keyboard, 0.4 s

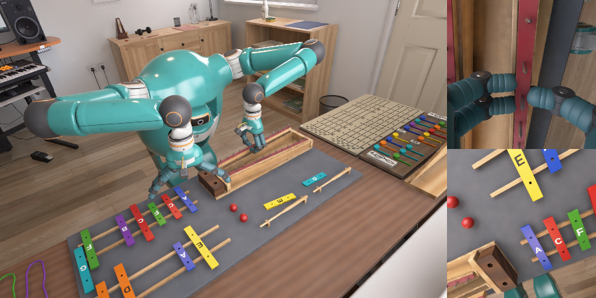R -124 489 524, 0 100 1, -99 0 -17, 126, tips 0 -102 126, 12 102 129, -12 102 129. L 67 590 844, -3 100 6, -61 -6 79, 7, tips 0 13 128, 12 -11 130, -12 -11 130. Base. Camera 662, -4 57 82, 100 7 0

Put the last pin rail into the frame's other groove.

L> a2 f5 s1 k2 l1 x7
